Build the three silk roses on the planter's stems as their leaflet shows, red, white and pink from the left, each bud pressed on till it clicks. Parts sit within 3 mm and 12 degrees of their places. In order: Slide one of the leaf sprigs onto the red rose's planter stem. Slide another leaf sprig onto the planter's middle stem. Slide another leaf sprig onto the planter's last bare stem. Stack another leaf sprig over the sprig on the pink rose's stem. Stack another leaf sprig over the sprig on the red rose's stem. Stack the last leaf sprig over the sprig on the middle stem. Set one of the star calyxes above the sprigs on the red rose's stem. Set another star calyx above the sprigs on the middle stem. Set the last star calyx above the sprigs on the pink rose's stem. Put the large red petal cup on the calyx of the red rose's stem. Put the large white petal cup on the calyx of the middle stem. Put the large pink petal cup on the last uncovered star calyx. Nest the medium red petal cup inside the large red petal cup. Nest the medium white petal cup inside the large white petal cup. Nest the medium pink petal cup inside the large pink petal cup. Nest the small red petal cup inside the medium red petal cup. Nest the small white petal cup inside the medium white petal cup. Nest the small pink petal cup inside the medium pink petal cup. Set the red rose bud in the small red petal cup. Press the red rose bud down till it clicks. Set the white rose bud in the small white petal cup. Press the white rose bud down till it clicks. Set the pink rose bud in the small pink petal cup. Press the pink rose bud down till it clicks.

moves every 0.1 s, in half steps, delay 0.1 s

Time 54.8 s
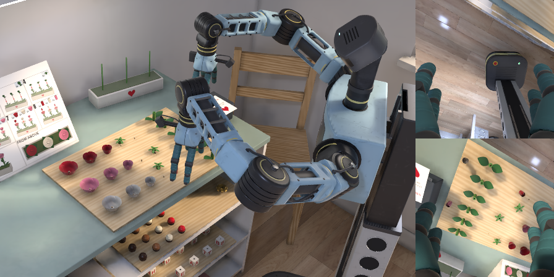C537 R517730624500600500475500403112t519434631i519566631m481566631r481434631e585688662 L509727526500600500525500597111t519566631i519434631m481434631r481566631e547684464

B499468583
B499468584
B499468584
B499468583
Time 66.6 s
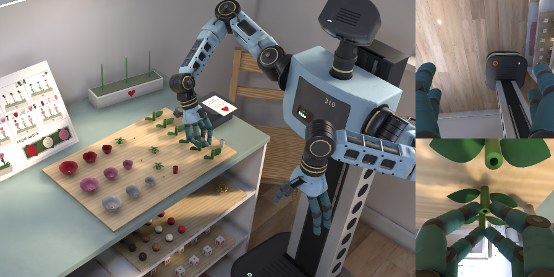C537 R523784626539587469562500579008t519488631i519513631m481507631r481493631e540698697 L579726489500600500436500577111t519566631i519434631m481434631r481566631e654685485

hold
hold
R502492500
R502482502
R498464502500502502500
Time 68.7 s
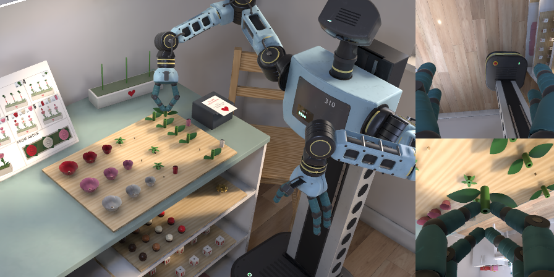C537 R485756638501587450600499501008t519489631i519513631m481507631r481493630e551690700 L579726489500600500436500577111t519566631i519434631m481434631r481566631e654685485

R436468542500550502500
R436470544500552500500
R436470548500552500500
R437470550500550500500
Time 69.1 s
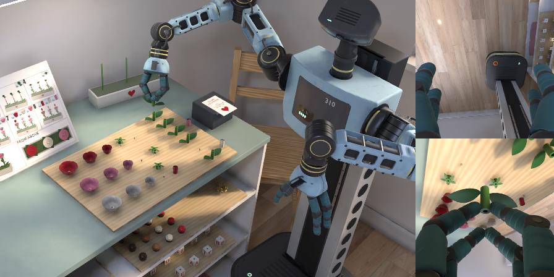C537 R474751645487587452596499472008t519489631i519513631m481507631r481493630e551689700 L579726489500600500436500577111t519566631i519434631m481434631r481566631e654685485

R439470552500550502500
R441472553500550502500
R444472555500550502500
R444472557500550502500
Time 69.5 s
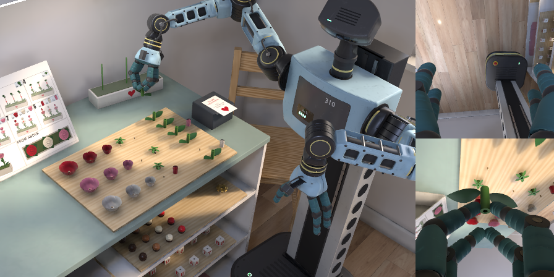C537 R463747654474587458584499446008t519489631i519513631m481507631r481493630e550687699 L579726489500600500436500577111t519566631i519434631m481434631r481566631e654685485

R444474559500552502500
R446476561500552502500e487494492
R446476561500552500500
R447478563500550500500
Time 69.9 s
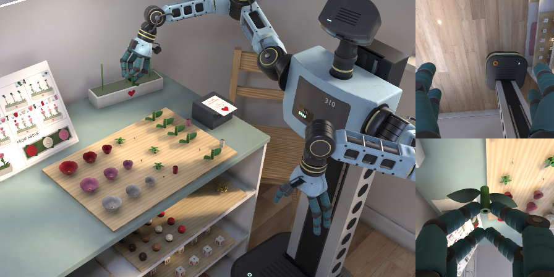C537 R454743663464587466567499426008t519489631i519513631m481507631r481493630e549685698 L579726489500600500436500577111t519566631i519434631m481434631r481566631e654685485

R449478564500550502500
R449480564500550502500
R449482564500550502500
R449482564500550502500
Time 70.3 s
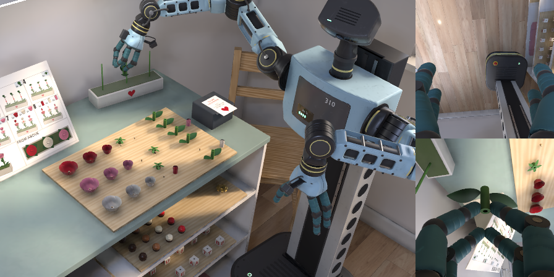C537 R445740674456587477543499410008t519489631i519513631m481507631r481493630e545685696 L579726489500600500436500577111t519566631i519434631m481434631r481566631e654685485

R449484564502552502500
R447486563502552500500
R447488563502550500500
R444492561500550502500
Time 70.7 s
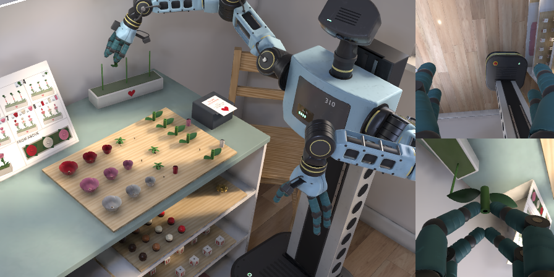C537 R436737685451587491516499401008t519489631i519513631m481507631r481493630e539685692 L579726489500600500436500577111t519566631i519434631m481434631r481566631e654685485

R446496559500550502500
R453504552500544502500
R462512542502536502500
R476516528502524502500
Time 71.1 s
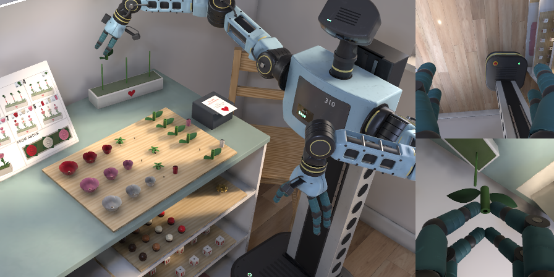C537 R426736695451587505488498401008t519489631i519513631m481507631r481493630e530689687 L579726489500600500436500577111t519566631i519434631m481434631r481566631e654685485

R488516514
hold
R502504502
hold
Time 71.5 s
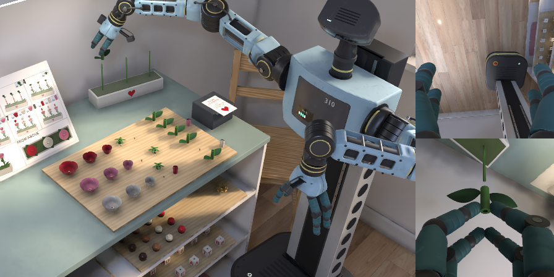C537 R423739699451587510478499403008t519489631i519513631m481507631r481493630e526691683 L579726489500600500436500577111t519566631i519434631m481434631r481566631e654685485

hold
hold
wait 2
R506496497
hold
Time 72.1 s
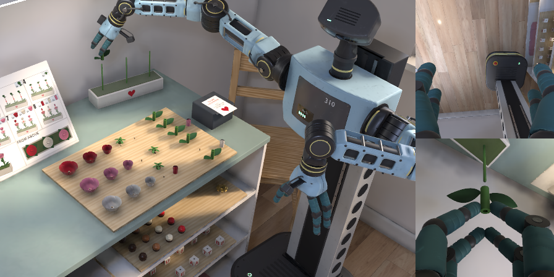C537 R423739699451587511478499403008t519489631i519513631m481507631r481493630e526692683 L579726489500600500436500577111t519566631i519434631m481434631r481566631e654685485

hold
hold
hold
R502502502
R500504502
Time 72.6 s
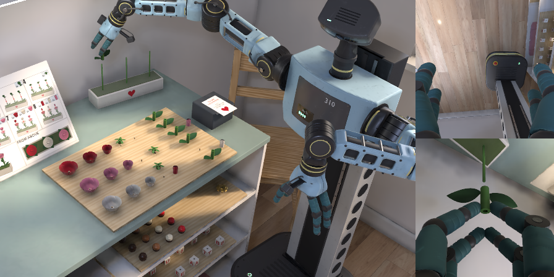C537 R423739699451587511478499403008t519489631i519513631m481507631r481493630e526691683 L579726489500600500436500577111t519566631i519434631m481434631r481566631e654685485

R498506502498500500500
R498506502
R500504502
R502502502500498502500
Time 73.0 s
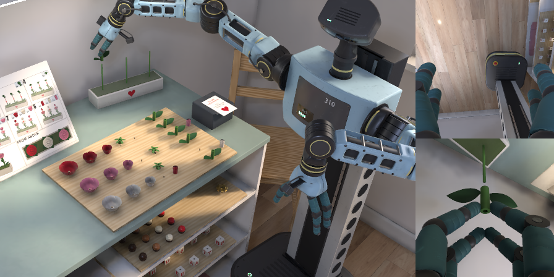C537 R422741699451587510478499403008t519489631i519513631m481507631r481493630e525692683 L579726489500600500436500577111t519566631i519434631m481434631r481566631e654685485

hold
hold
R504498499500500500500
hold
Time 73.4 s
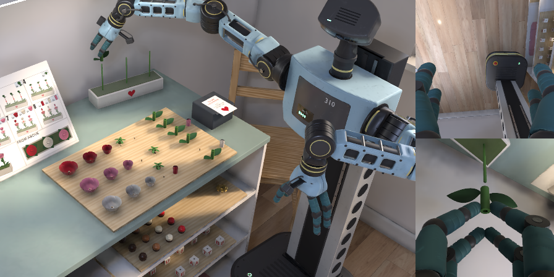C537 R422741699451586510478499402008t519489631i519513631m481507631r481493630e525693683 L579726489500600500436500577111t519566631i519434631m481434631r481566631e654685485

hold
hold
R504500499
R504504499
R504510499
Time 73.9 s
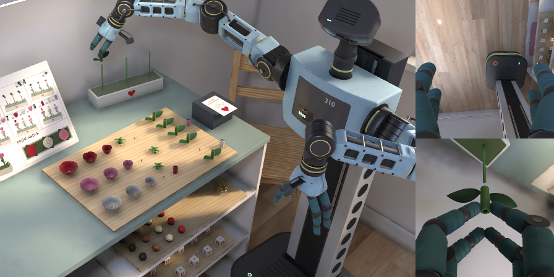C537 R422741699451587510478499402008t519489631i519513631m481507631r481493630e525693683 L579726489500600500436500577111t519566631i519434631m481434631r481566631e654685485

R504514499
R504516499
R504514499
R504510499
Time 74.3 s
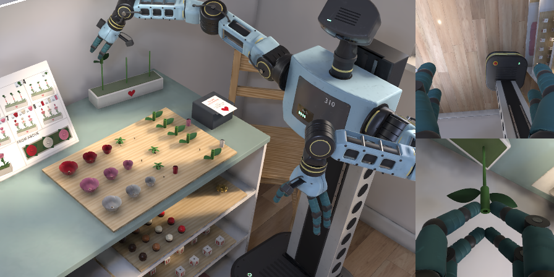C537 R422744699451587510478499402008t519489631i519513631m481507631r481493630e525694683 L579726489500600500436500577111t519566631i519434631m481434631r481566631e654685485

R504506499
hold
hold
hold
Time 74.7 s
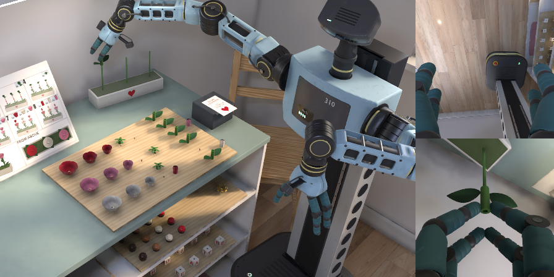C537 R422745699451587510478499402008t519489631i519513631m481507631r481493630e525694683 L579726489500600500436500577111t519566631i519434631m481434631r481566631e654685485

R504504499
R504510499
R504522499
R506532499
R504540499
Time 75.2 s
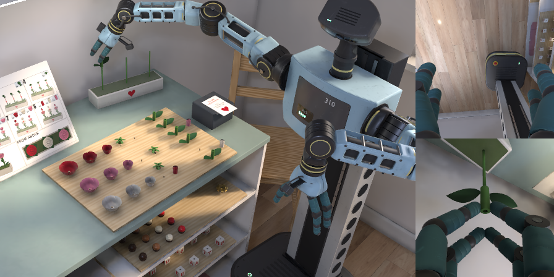C537 R422748699451587510478499402008t519489631i519513631m481507631r481493630e525695683 L579726489500600500436500577111t519566631i519434631m481434631r481566631e654685485

R504544499
R504548501
R504548499
R504550499
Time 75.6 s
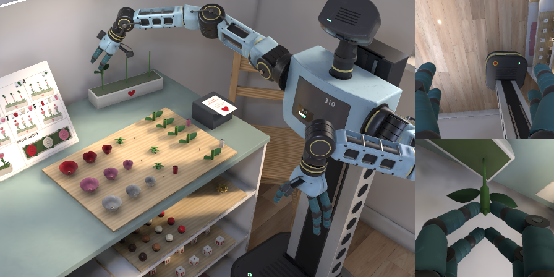C537 R422756699451587510478499402008t519489631i519513631m481507631r481493630e525698684 L579726489500600500436500577111t519566631i519434631m481434631r481566631e654685485

R504550499
R504550501
R506550501
R504548501
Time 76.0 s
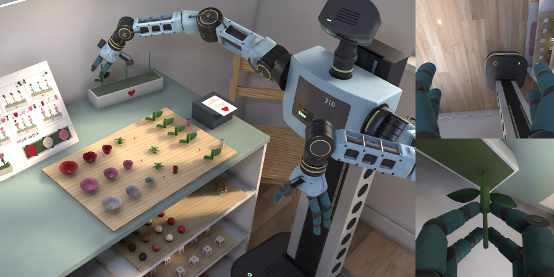C537 R422764699451587510478499402008t519489631i519513631m481507631r481493630e524701683 L579726489500600500436500577111t519566631i519434631m481434631r481566631e654685485

R504542499
R504532499
R504522499
hold
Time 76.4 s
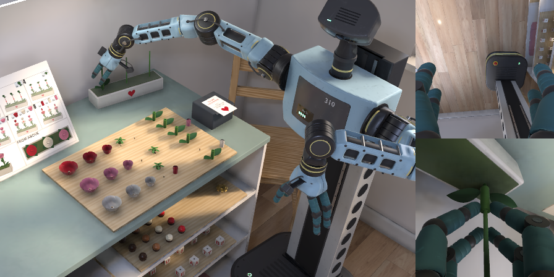C537 R422772699451587510478499402008t519489631i519513631m481507631r481493630e522704682 L579726489500600500436500577111t519566631i519434631m481434631r481566631e654685485

hold
hold
R504498499
hold
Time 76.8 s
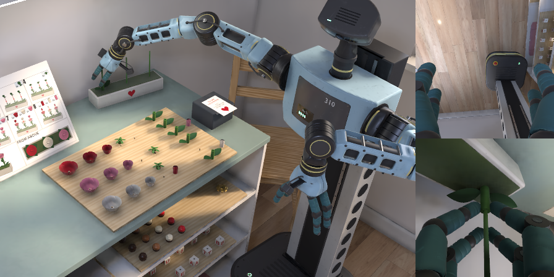C537 R422773699451587510478499402008t519489631i519513631m481507631r481493630e522704682 L579726489500600500436500577111t519566631i519434631m481434631r481566631e654685485

hold
hold
Rt500501500i500498499m500499500r500501500
Rt500501500i500501500m500501500r500501500
Rt500498500i500502500m500502500r500498500
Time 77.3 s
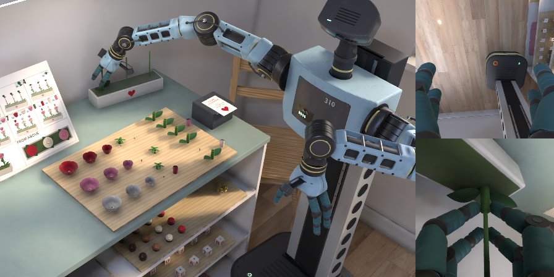C537 R422773699451587510478499402009t519488631i519514631m481507631r481493631e522704682 L579726489500600500436500577111t519566631i519434631m481434631r481566631e654685485

Rt500496500i500504500m500504500r500496500
Rt500490500i500508500m500511500r500489500
Rt500493500i500505500m500511500r500489500
hold
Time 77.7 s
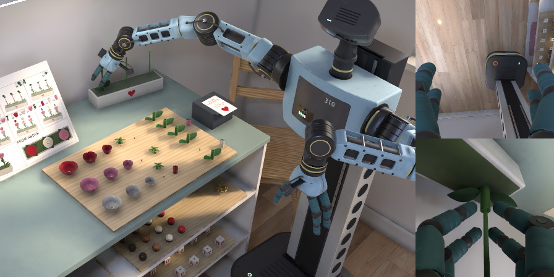C537 R422773699451587510478499402021t519482631i519519631m481514631r481486631e522704682 L579726489500600500436500577111t519566631i519434631m481434631r481566631e654685485

hold
hold
hold
R504482499
R504460499
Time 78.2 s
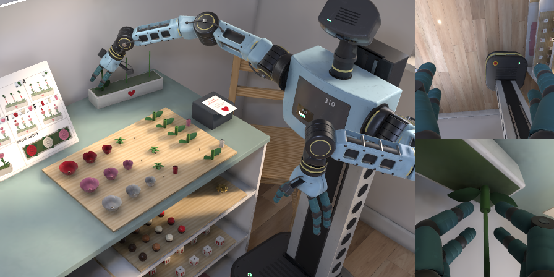C537 R422772699451587510478499402024t519480631i519520631m481520631r481480631e522704682 L579726489500600500436500577111t519566631i519434631m481434631r481566631e654685485

R504426499
R506398499e517474516
R510382497500496500500e518468515
R517382489500492500500
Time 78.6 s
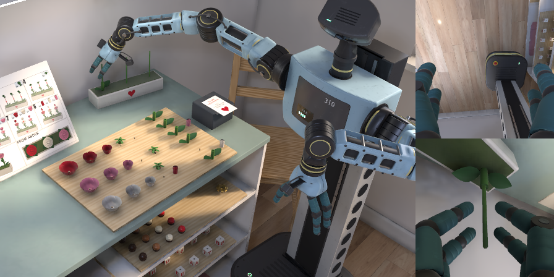C537 R422761699451587509479498402024t519480631i519520631m481520631r481480631e524701684 L579726489500600500436500577111t519566631i519434631m481434631r481566631e654685485

R529404477500480500500
R543430465502470500500
R556458453500460500500
R563478446500454498500
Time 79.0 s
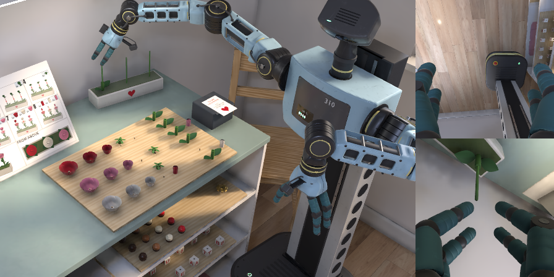C537 R427745693449586503494499400024t519480631i519520631m481520631r481480631e531692689 L579726489500600500436500577111t519566631i519434631m481434631r481566631e654685485

R566490442500452498500
R566496440500450498500
R565498436500450498500
R563500434500450498500
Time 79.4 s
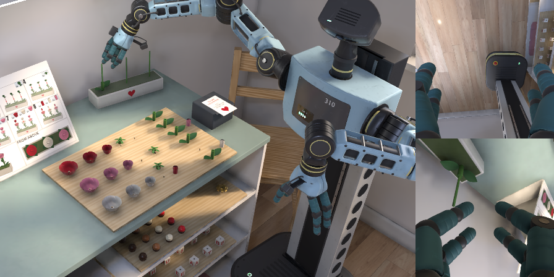C537 R437744683451586489521500402024t519480631i519520631m481520631r481480631e540686693 L579726489500600500436500577111t519566631i519434631m481434631r481566631e654685485

R563502432500448498500
R563504432500448498500
R563506432498448498500
R563506432498450498500
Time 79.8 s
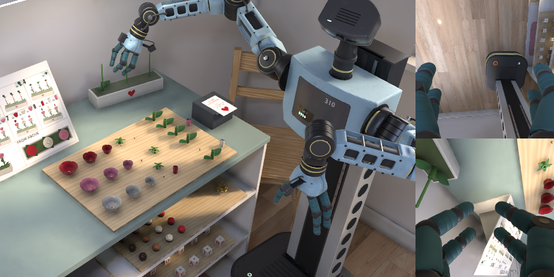C537 R446744672456587476548500412024t519480631i519520631m481520631r481480631e546685696 L579726489500600500436500577111t519566631i519434631m481434631r481566631e654685485

R563508432500448498500
R563510432500448500500
R563512434500448500500
R563512436498448500500
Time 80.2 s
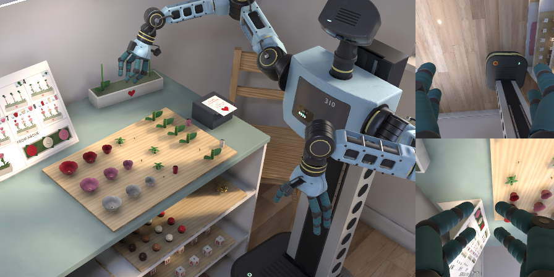C537 R456746660465587465571500429024t519480631i519520631m481520631r481480631e549686698 L579726489500600500436500577111t519566631i519434631m481434631r481566631e654685485

R565514438500448498500
R565514438500450498500
R568516439500450498500
R568518441500450500500
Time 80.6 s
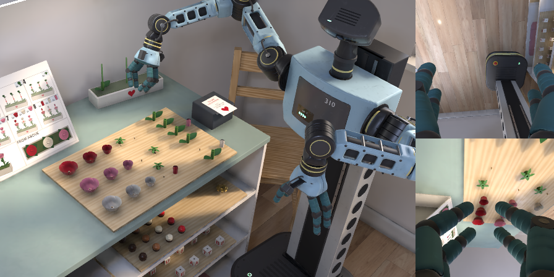C537 R465748651475587457586500449024t519480631i519520631m481520631r481480631e551687699 L579726489500600500436500577111t519566631i519434631m481434631r481566631e654685485

R568518443498448500500
R569518447498448500500
R571520449500450498500e495520505
R572522451500450498500e495518505
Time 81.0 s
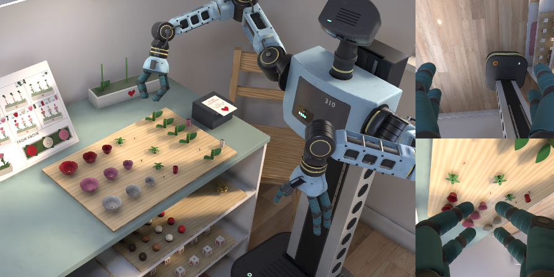C537 R477752641488587451597500476024t519480631i519520631m481520631r481480631e551688700 L579726489500600500436500577111t519566631i519434631m481434631r481566631e654685485

R574522453500450500500
R574524457500450500500
R575524459500450500500
R575524460500450500500
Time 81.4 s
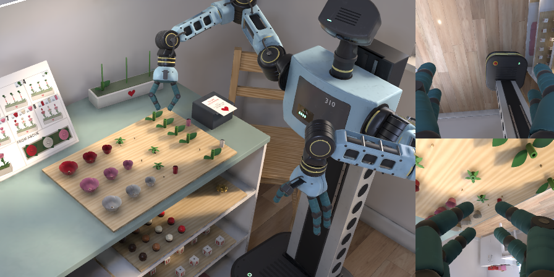C537 R490756632504587451600500508024t519480631i519520631m481520631r481480631e551691700 L579726489500600500436500577111t519566631i519434631m481434631r481566631e654685485

R578524464500450498500
R578526466500450498500
R578526470500450500500
R579528472500450500500
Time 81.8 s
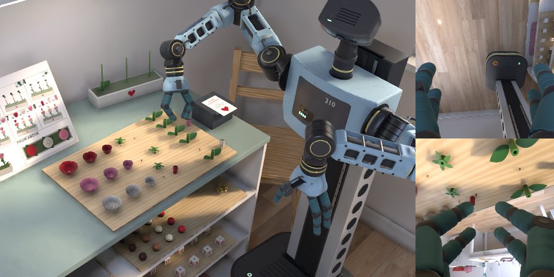C537 R503761626518587454593500536024t519480631i519520631m481520631r481480631e549692700 L579726489500600500436500577111t519566631i519434631m481434631r481566631e654685485

R579530474500450500500
R579530474498450498500
R577532476498450498500
R576534479500450500500
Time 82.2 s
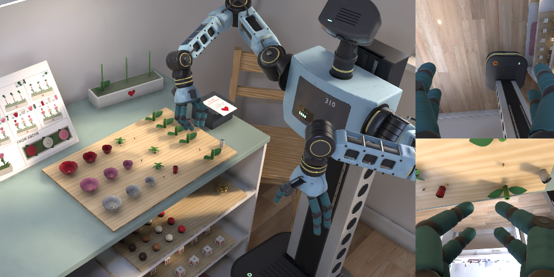C537 R516766622531587461579500562024t519480631i519520631m481520631r481480631e546693699 L579726489500600500436500577111t519566631i519434631m481434631r481566631e654685485

R574538481500450500500
R572540483500452500500
R560544485500458500500
R547546487500466500500
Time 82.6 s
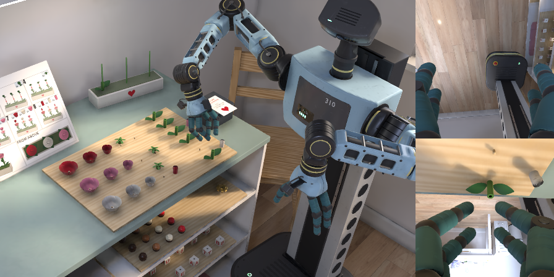C537 R527772619539587470561500579024t519480631i519520631m481520631r481480631e542696698 L579726489500600500436500577111t519566631i519434631m481434631r481566631e654685485

R531540491500478500500
R518530495500488500500
hold
R504508501
